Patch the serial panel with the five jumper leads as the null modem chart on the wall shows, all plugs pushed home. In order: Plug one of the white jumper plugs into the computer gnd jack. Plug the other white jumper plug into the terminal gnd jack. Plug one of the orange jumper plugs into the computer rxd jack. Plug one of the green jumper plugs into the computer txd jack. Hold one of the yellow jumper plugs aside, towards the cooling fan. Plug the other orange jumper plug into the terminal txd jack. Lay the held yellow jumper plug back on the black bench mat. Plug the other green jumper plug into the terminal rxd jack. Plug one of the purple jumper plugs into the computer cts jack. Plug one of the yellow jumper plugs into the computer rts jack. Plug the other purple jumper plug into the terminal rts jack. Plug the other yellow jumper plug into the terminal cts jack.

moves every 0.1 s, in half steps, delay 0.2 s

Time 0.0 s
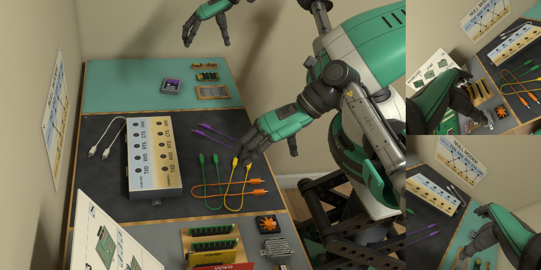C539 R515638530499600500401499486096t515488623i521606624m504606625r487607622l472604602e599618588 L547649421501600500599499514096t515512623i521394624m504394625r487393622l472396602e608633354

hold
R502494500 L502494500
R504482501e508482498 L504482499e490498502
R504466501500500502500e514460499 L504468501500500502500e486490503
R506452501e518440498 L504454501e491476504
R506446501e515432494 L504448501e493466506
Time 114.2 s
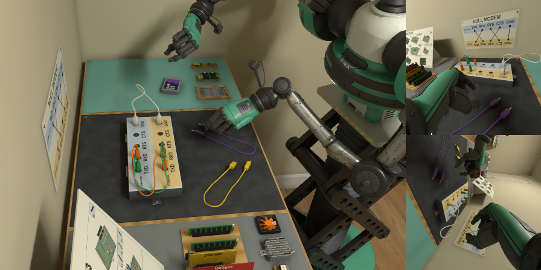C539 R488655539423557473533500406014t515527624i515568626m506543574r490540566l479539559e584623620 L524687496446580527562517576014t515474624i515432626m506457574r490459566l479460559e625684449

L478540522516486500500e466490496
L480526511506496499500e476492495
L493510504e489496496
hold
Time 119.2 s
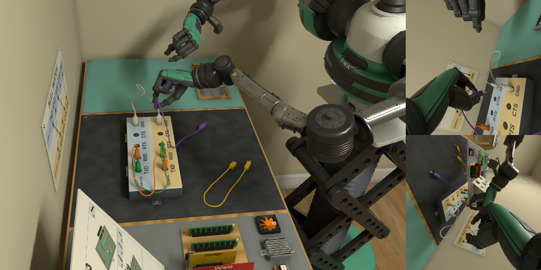C539 R488655539423557473533500406014t515527624i515568626m506543574r490540566l479539559e584623620 L481670495444580477570530435000t517465624i516444625m507455562r490458556l478459551e575629423

L463544490453542503500
L467556491461536501500e490498537
L478560493476524502500e497528530
L489554496488512501500e505542519
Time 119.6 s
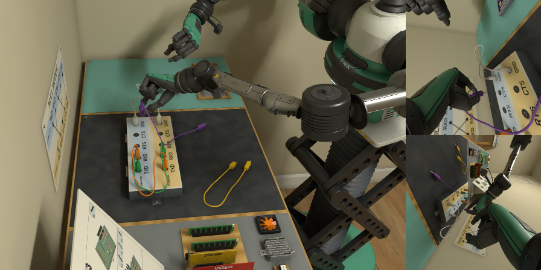C539 R488655539423557473533500406014t515527624i515568626m506543574r490540566l479539559e584623620 L472677493435570470546504411000t517465624i516444625m507455562r490458556l478459551e572623430

L498532499t502479491i504521490l500500499
Lt501486496i502514495r500499499
Lt501490497i502511496
hold
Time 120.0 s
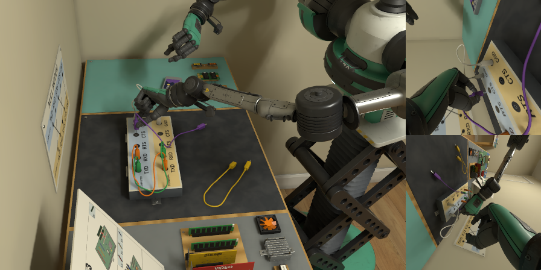C539 R488655539423557473533500406014t515527624i515568626m506543574r490540566l479539559e584623620 L469686492432567469538497408000t517465624i516444625m507455562r490457556l478458551e573629433

L500500500502498501500
L498504500505496503500
L499508502508492506500e508532500
L499508502e509534502
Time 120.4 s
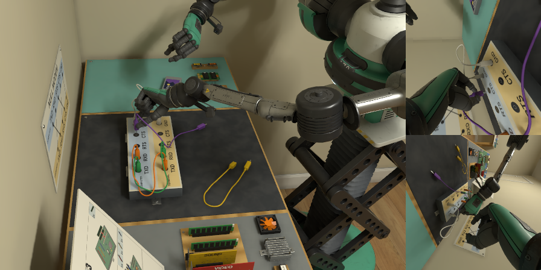C539 R488655539423557473533500406014t515527624i515568626m506543574r490540566l479539559e584623620 L470686492432567469539498408001t517466624i516444625m507455562r490457555l478459550e573630432

L500510500t501487496i502513495e507526502
L500506500t501489497i502511496
L500508500
L500508500
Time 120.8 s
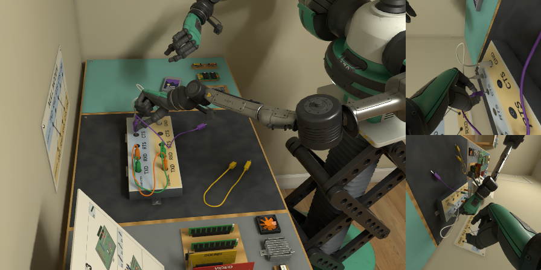C539 R488655539423557473533500406014t515527624i515568626m506543574r490540566l479539559e584623620 L469688493431566469542501409001t517466624i516444625m507455562r490457555l478459550e574635433

L502508500
L502506500
Lt502486495i502514494
Lt502483494i502517493
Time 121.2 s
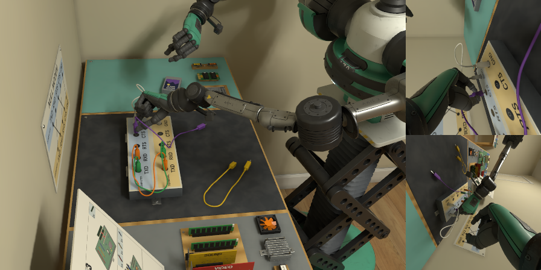C539 R488655539423557473533500406014t515527624i515568626m506543574r490540566l479539559e584623620 L469689493431566469542502409001t516466624i517444625m507455562r490457555l478459550e575636433

Lt502480493i503519492
L500504498t503474489i505524488m500500501r500500501l501500501
L499508496t506463480i508535478
L499514494t506461479i508537476
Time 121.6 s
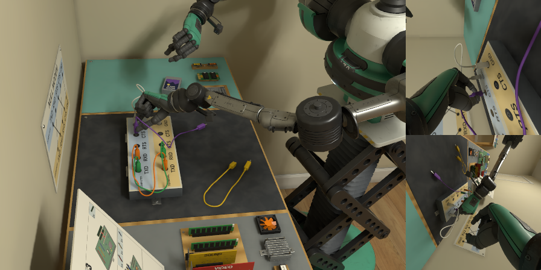C539 R488655539423557473533500406014t515527624i515568626m506543574r490540566l479539559e584623620 L469689493431566469542502409000t516465624i516444625m507455562r490457555l478459550e575636433

L498520492t506461479i509538476
L498526490t506462479r500500499
L500530490m500500499
L499534488
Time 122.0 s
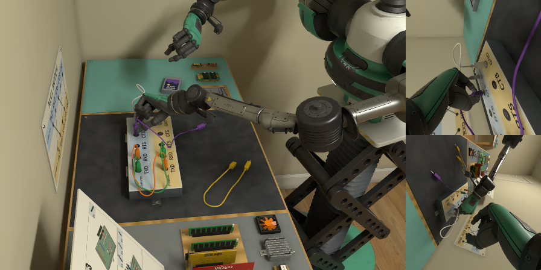C539 R488655539423557473533500406014t515527624i515568626m506543574r490540566l479539559e584623620 L469690493431565470542502409000t515464624i516444625m507455563r490457556l478458551e575637434

L499532488
L497524488
Lt507463479
L497522488
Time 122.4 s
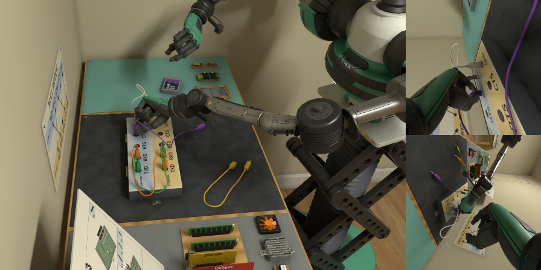C539 R488655539423557473533500406014t515527624i515568626m506543574r490540566l479539559e584623620 L470693492430565470542503409000t513462623i516442625m507455562r490457556l478459551e575638434

hold
L497520488498498499500
hold
hold
L496514493t507473487i507533483
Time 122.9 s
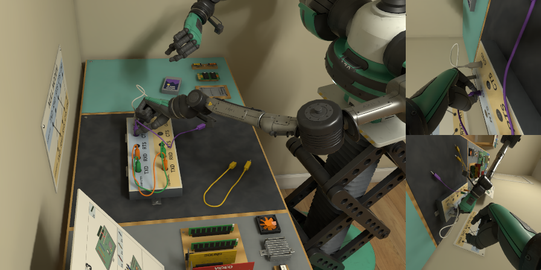C539 R488655539423557473533500406014t515527624i515568626m506543574r490540566l479539559e584623620 L470693492430565470542503409000t512461622i516441626m507455562r490457556l478459551e576639433

L497508495t502490497i502512496
L499504496t500501500i500499500
L500500498i500498500
L500498498t500501500i500498500
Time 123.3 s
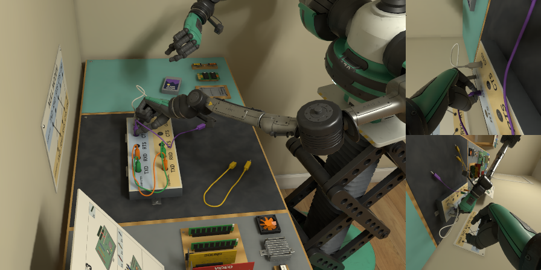C539 R488655539423557473533500406014t515527624i515568626m506543574r490540566l479539559e584623620 L470693492430565470542503409000t512462623i516441626m507455562r490457556l478459551e576639433

L502494501t500502500i500499500
L515484505t500506500i499496499m500500502r500501501l500501501
L535470508501500498500t502510501i499493499m500503504r500501502l500501504
L564462501508496492500t503508501i500495499m500500505r500502506l500501503
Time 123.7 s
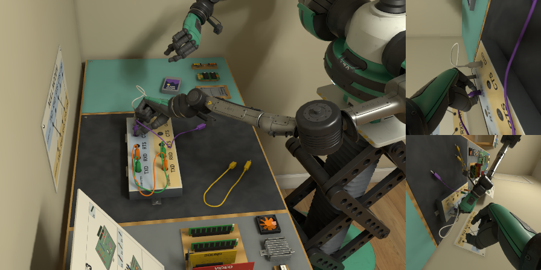C539 R488655539423557473533500406014t515527624i515568626m506543574r490540566l479539559e584623620 L470692492431565469542502409003t511464623i515437626m507455562r490457556l478459551e576638432

L584462488517492484500t503505501m500502506r500501504l501501506e521490423
L589474468528486471500t502502501m500499507r500503504
L584486455538482460500r500502503l501501504
L578496448544480452500r500501503l500500502
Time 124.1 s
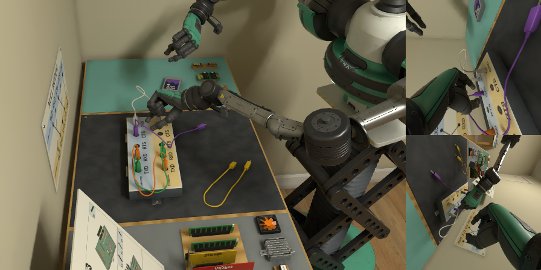C539 R488655539423557473533500406014t515527624i515568626m506543574r490540566l479539559e584623620 L484685492437572472546506411013t514473624i515432625m507457568r490459561l478460556e580637418

L574500447548480450500m499500502r500500502
L571502446548478450500r500500502l500500501
L573504445546478450500r500499502
L575504445546478450500m500500501
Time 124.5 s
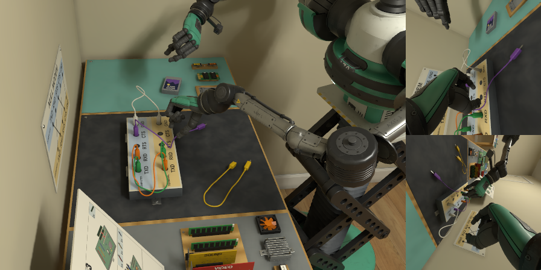C539 R488655539423557473533500406014t515527624i515568626m506543574r490540566l479539559e584623620 L501685482466594492561515422014t515473624i515432625m506457573r490461564l478461559e589637403

L573504444546478452500
L573508444548478451500e569508446
L575508443548480450500
L575508443548480450500
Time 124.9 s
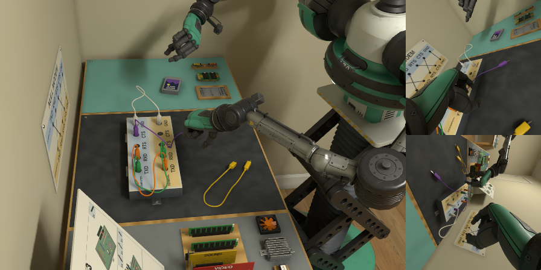C539 R488655539423557473533500406014t515527624i515568626m506543574r490540566l479539559e584623620 L517686473497598520577515437014t515473624i515432625m506457574r490460566l478461560e603640392

L575512445546480452500
L580526456539482458500
L581536470533484465500
L563542495520492479500
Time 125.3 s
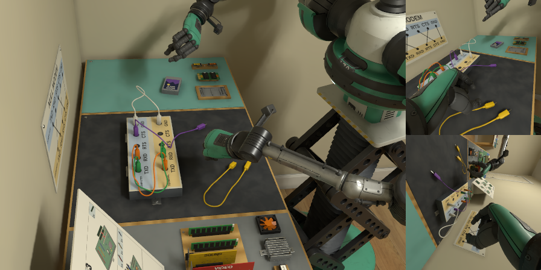C539 R488655539423557473533500406014t515527624i515568626m506543574r490540566l479539559e584623620 L533687463522583551588505453014t515473624i515432625m506457574r490460566l478461560e619642385

L539542515508496490500
L517528519
hold
hold
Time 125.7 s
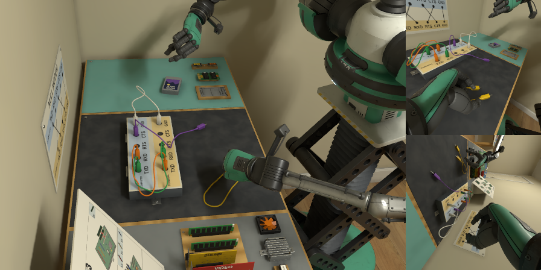C539 R488655539423557473533500406014t515527624i515568626m506543574r490540566l479539559e584623620 L545695463529573562591499458014t515473624i515432625m506457574r490460566l478461560e626646384

hold
L506510515
L509520531
L510526533
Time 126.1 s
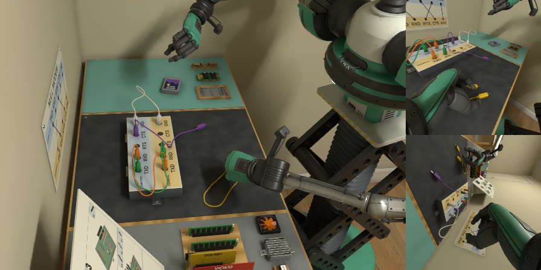C539 R488655539423557473533500406014t515527624i515568626m506543574r490540566l479539559e584623620 L546696465529573562591499458014t515473624i515432625m506457574r490460566l478461560e626646384

L507524521
L504522509
L502518501
L500510500i499501501
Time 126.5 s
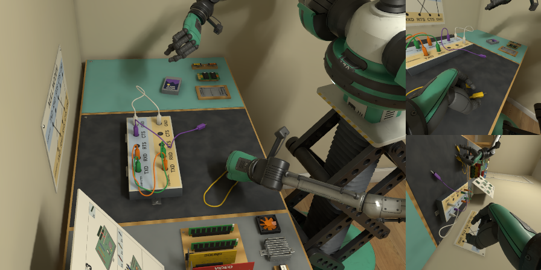C539 R488655539423557473533500406014t515527624i515568626m506543574r490540566l479539559e584623620 L547701470529573562591499458014t515473624i516432625m506457574r490460566l478461560e625649386

hold
Lt499501500
hold
Lt499497500i500503500
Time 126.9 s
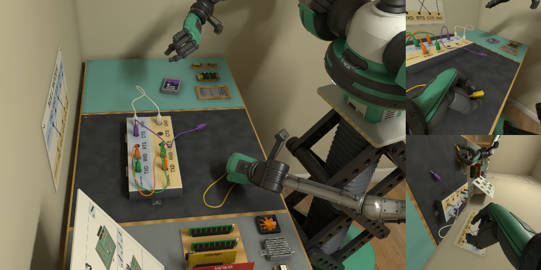C539 R488655539423557473533500406014t515527624i515568626m506543574r490540566l479539559e584623620 L547702469529573562591499458013t516474624i515434626m506457574r490460566l478461560e625649386

Lt499495500i500505500
hold
Lt499495500i500506500
Lt499495500i500507500
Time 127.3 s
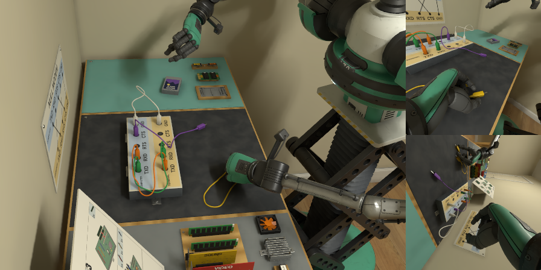C539 R488655539423557473533500406014t515527624i515568626m506543574r490540566l479539559e584623620 L547702470529573562591500458009t516471625i516437626m506457574r490460566l478461560e625649386

Lt499495500i501507500
Lt499495499i501508499
Lt499494500i501509499
Lt499493498i501509497
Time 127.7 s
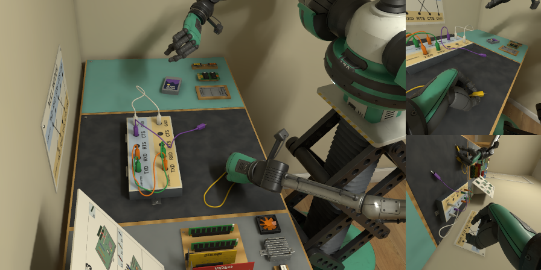C539 R488655539423557473533500406014t515527624i515568626m506543574r490540566l479539559e584623620 L547702470529573562591500458002t516466625i516442627m506457574r490460566l478461560e625649386

Lt501483494i503518492m500500497r500500497l501500498
Lt502474489i505527487
Lt502472487i505527486m500500497r500500497l501500497
L502500500i505527487m500500497r500500497l501500497e497494497
